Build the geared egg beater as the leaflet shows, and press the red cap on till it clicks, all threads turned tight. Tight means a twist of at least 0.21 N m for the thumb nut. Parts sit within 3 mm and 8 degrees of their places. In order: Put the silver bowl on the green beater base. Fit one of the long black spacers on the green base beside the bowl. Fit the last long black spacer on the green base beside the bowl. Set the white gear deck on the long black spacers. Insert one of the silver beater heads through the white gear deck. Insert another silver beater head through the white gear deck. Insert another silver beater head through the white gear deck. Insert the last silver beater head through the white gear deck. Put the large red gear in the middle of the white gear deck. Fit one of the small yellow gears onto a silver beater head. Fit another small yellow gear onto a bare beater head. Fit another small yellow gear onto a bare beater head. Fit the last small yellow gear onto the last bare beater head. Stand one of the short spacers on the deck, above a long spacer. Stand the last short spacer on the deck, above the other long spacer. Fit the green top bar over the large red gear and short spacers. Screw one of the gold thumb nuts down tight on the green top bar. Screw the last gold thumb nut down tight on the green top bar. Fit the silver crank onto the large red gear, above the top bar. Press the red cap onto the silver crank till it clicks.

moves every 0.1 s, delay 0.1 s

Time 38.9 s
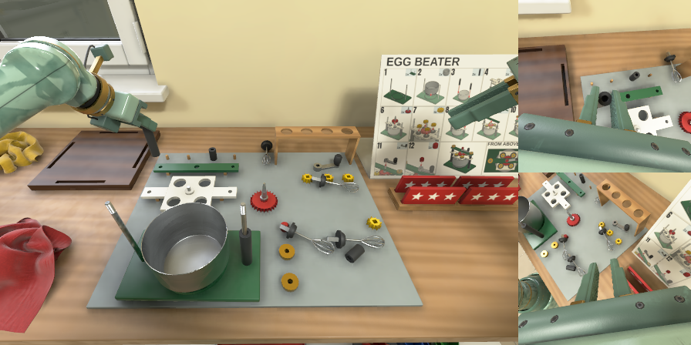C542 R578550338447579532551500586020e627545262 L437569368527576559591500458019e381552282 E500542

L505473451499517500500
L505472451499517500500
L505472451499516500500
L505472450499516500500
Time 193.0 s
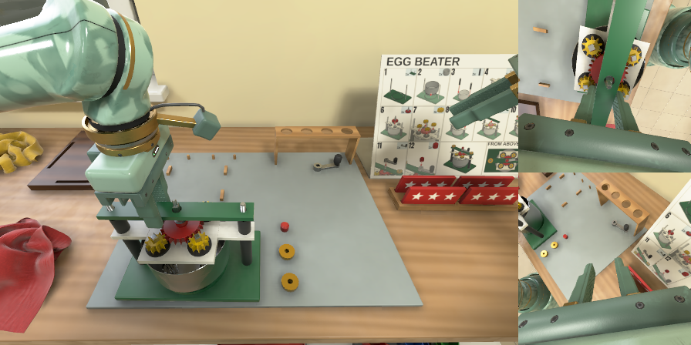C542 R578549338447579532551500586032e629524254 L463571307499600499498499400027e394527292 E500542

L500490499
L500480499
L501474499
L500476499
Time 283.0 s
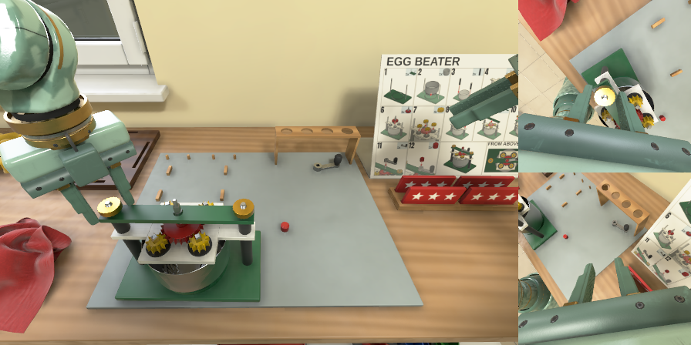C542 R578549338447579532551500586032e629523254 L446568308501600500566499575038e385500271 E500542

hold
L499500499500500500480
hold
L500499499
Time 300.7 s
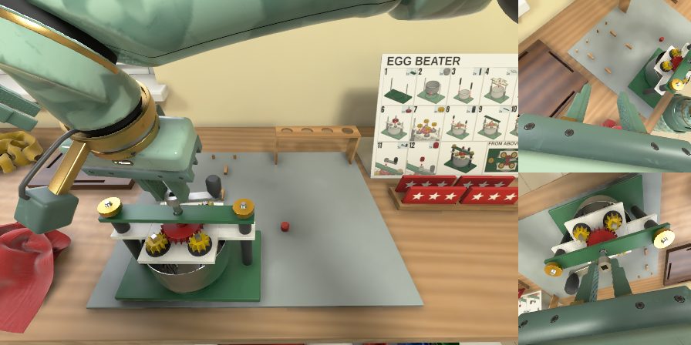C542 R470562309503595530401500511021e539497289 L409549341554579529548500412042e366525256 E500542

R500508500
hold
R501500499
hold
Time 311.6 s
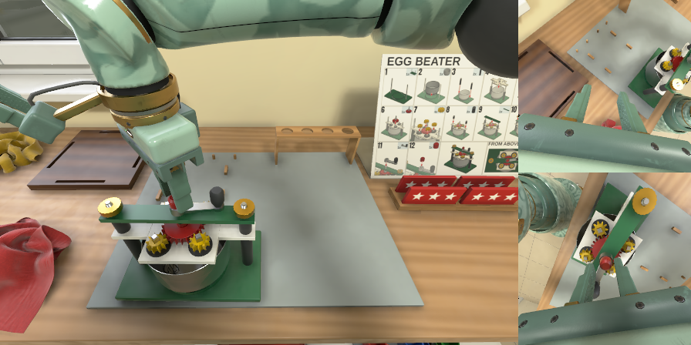C542 R474558309499600498436501577030e545501293 L409549341554579529548500412042e366525256 E500542

R539472510497514507500
R543474511496516507500
R544475512496516507500
R545476511496516507500
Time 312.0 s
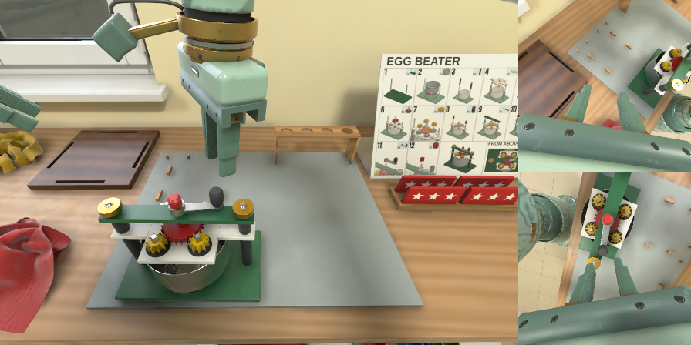C542 R492547313488599495455499589030e566499292 L409549341554579529548500412042e366525256 E500542

R546478511496516508500
R547482513497516508500
R547486513497517508500
R548490513498517508500
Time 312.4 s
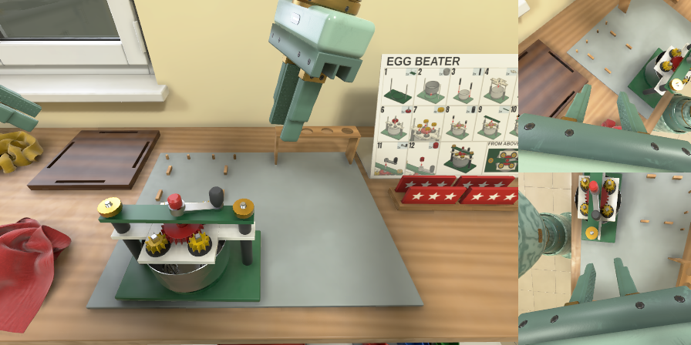C542 R512539318474596496478499598030e588501287 L409549341554579529548500412042e366525256 E500542

R549494514499516507500
R550498515499516507500e542513479
R549501515499516508500e540515477
R549504514500516508500
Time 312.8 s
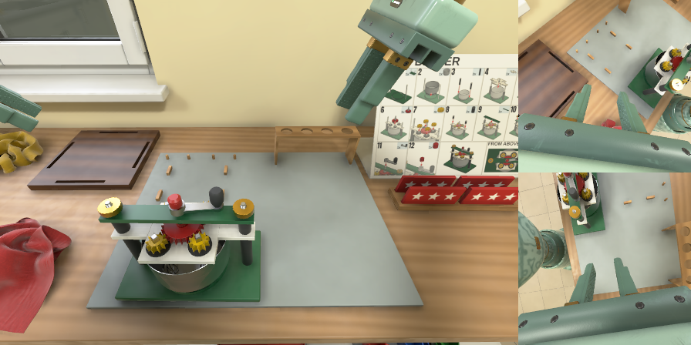C542 R534538325461592502503499600030e607507278 L409549341554579529548500412042e366525257 E500542

R549507515501516508500
R549509515502516508500
R548511515502516508500
R548512515502516508500
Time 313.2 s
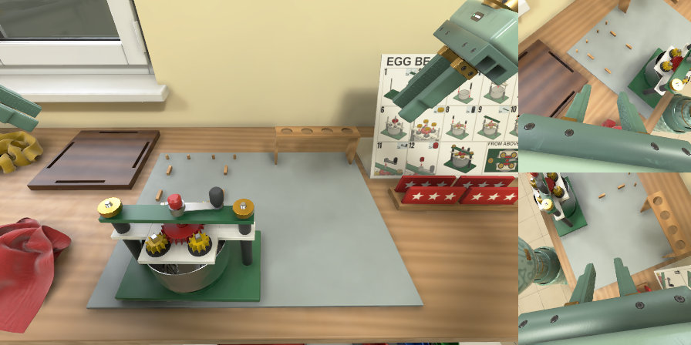C542 R555542331452586515527499596030e621517267 L409549341554579529548500412042e366525257 E500542

R548513515502516507500
R548514516503516507500
R545513515503515507500
R528507508502509504500
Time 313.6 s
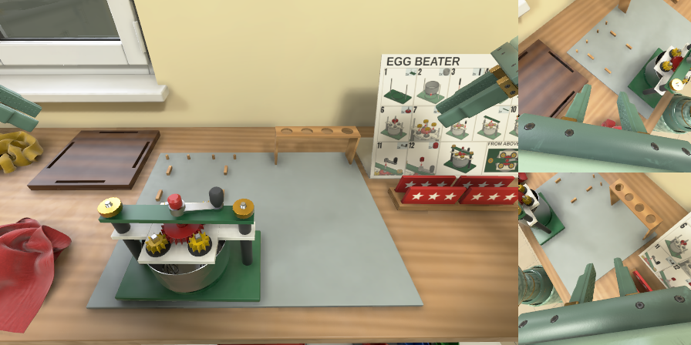C542 R576548337447580530549500587030e629526256 L409549341554579529548500412042e366525257 E500542

R510502502
hold
R499499500500500500500
hold
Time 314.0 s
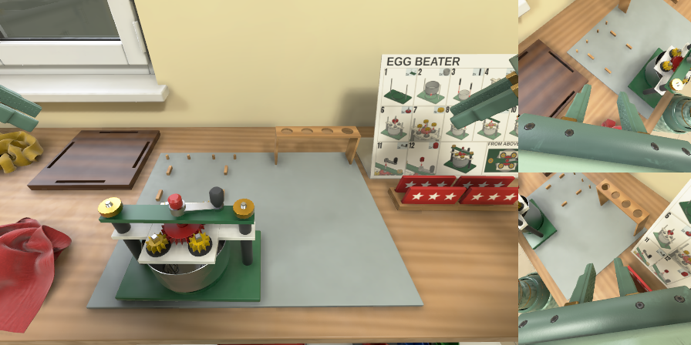C542 R579549338447579532551499586030e630527255 L409549341554579529548500412042e366525257 E500542

hold
R499500499
hold
hold
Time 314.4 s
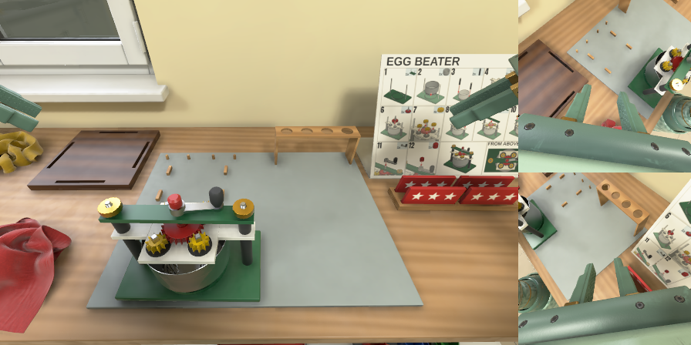C542 R579549338447579532551499586030e630527255 L409549341554579529548500412042e366525257 E500542

hold
hold
hold
hold
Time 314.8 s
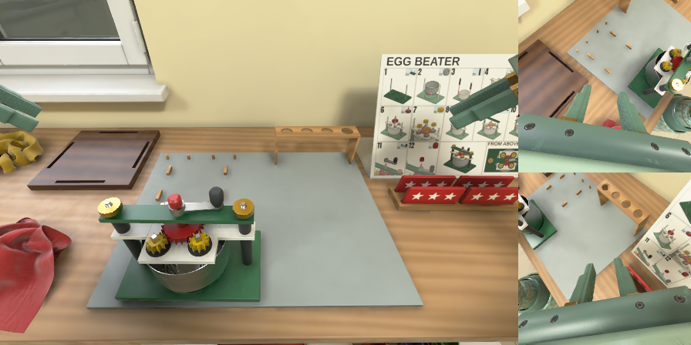C542 R579549338447579532551500586030e630527255 L409549341554579529548500412042e366525257 E500542

hold
hold
hold
hold
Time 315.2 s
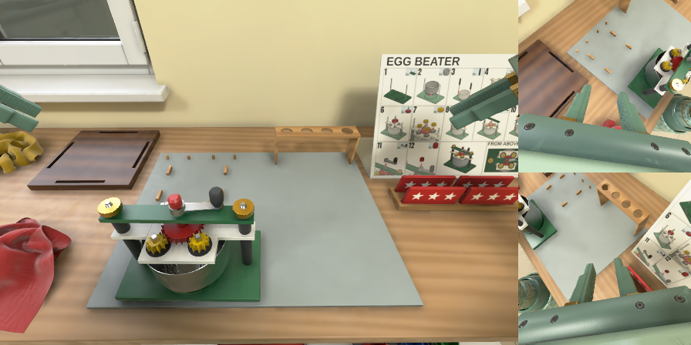C542 R578549338447579532551499586030e630527255 L409549341554579529548500412042e366525257 E500542

done
